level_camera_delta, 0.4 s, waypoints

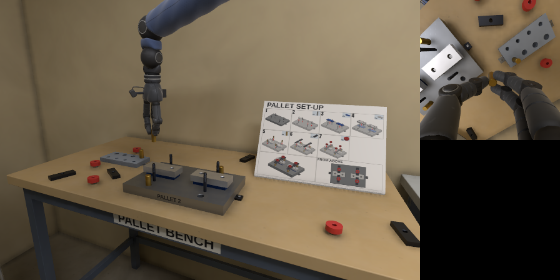R -211 221 960, -2 100 3, -45 -3 89, 5, tips 0 -13 176, 15 16 177, -15 12 178. Base. Camera 1239, 0 26 97, 100 -1 0

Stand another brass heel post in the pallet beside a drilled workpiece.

R574517445500495501495t500505498i500495498m500496498 B500500500
